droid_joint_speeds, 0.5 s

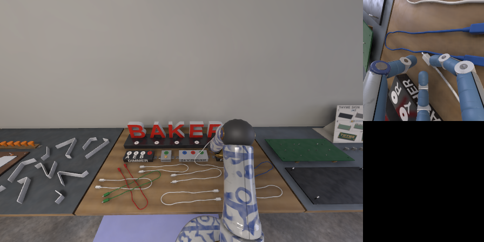R joints 6 41 0 110 -65 57 -35, 469 -234 40, -11 -75 -65, 11 64 -76, 24, tips 0 -21 147, 18 10 146, -17 10 146. Torso joints 523. Base. Camera 28 149 716, 82 -2 -58, -2 -100 0

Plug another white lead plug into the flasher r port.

[0.02, 0.08, -0.04, 0.00, -0.07, -0.08, 0.06, 0.83, 0.000, 0.000, 0.000, 0.000, 0.000, 0.000, 0.000, 0.000, 0.000, 0.000, 0.000, 0.000, 0.000]
